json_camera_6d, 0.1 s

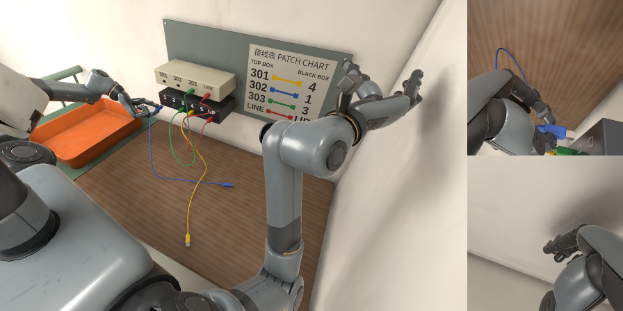R 266 -149 404, 24 -82 52, 97 26 -4, 96, tips 17 -13 122, 29 106 123, 6 107 125, -18 107 121. L -326 -196 923, 97 -6 24, -1 -98 -20, 0, tips 15 -36 123, 25 -58 125, 6 -45 63, -14 -43 56. Base. Camera 733, 5 -73 -68
{"right": {"position": [0.266, -0.149, 0.404], "rotation": [0.103, -0.512, -0.853, 0.966, 0.257, -0.038], "gripper": 0.096, "thumb": [0.017, -0.013, 0.122], "index": [0.029, 0.106, 0.123], "middle": [0.006, 0.107, 0.125], "ring": [-0.018, 0.107, 0.121]}, "left": {"position": [-0.326, -0.196, 0.923], "rotation": [-0.248, -0.191, 0.950, -0.012, -0.980, -0.200], "gripper": 0.000, "thumb": [0.015, -0.036, 0.123], "index": [0.025, -0.058, 0.125], "middle": [0.006, -0.045, 0.063], "ring": [-0.014, -0.043, 0.056]}, "base": [0.000, 0.000, 0.000]}

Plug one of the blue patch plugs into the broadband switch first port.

{"right": {"position": [0.267, -0.149, 0.404], "rotation": [0.103, -0.512, -0.853, 0.966, 0.257, -0.038], "gripper": 0.096, "thumb": [0.017, -0.013, 0.122], "index": [0.029, 0.106, 0.124], "middle": [0.006, 0.107, 0.125], "ring": [-0.018, 0.107, 0.121]}, "left": {"position": [-0.320, -0.204, 0.930], "rotation": [-0.247, -0.179, 0.952, -0.020, -0.982, -0.190], "gripper": 0.000, "thumb": [0.019, -0.049, 0.119], "index": [0.024, -0.046, 0.120], "middle": [0.006, -0.045, 0.063], "ring": [-0.013, -0.043, 0.056]}, "base": [0.000, 0.000, 0.000]}
